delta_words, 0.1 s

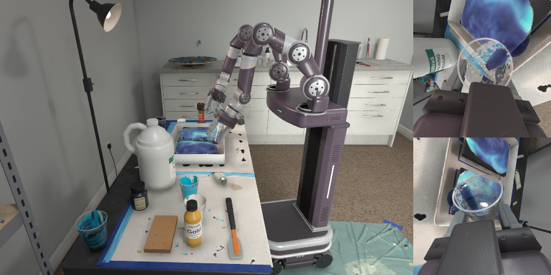R 14 492 1485, -38 73 -56, -76 -60 -27, 60. L 26 513 1172, -57 81 -12, 76 58 30, 63. Base. Camera 648, -1 41 91, 100 2 0

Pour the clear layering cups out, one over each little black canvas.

R right 38 down 6 near 5 tipnear 7 cw 6 tipright 10 close 1 L right 28 down 4 away 5 tipaway 11 ccw 6 tipright 3 close 2 B500500500
